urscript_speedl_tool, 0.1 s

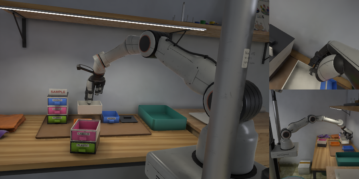R -257 303 1247, -12 99 -3, -25 0 97, 0, tips 21 56 176, 34 73 178, 8 75 177, -14 62 80, -31 59 72. Base. Camera 421, 1 17 99, 100 -7 0

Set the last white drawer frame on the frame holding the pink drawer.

speedl(in_tool([0.002, -0.128, -0.061, -0.06, 0.00, 0.52]), a=5)
rq_move(255)
set_thumb([0.000, 0.000, 0.000])
set_index([0.000, 0.000, 0.000])
set_middle([0.000, 0.000, 0.000])
set_ring([0.000, 0.000, 0.000])
set_little([0.000, 0.000, 0.000])
set_base([0.000, 0.000, 0.00])
